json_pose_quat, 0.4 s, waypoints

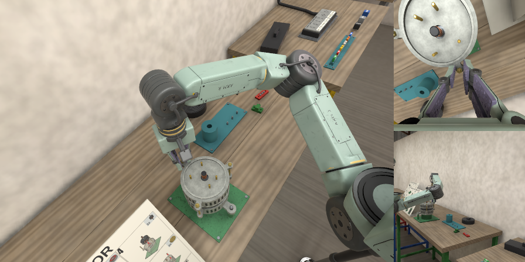R 605 216 182, 0 0 -100, 24 97 0, 16. Base. Camera 311 326 700, 53 -31 -79, -61 -79 -10
{"arm": {"position": [0.605, 0.216, 0.182], "rotation": [0.000, 0.118, 0.993, 0.002], "gripper": 0.016}, "base": [0.000, 0.000, 0.000]}

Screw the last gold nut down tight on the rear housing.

{"arm": {"position": [0.606, 0.215, 0.181], "rotation": [0.000, 0.135, 0.991, 0.001], "gripper": 0.000}}
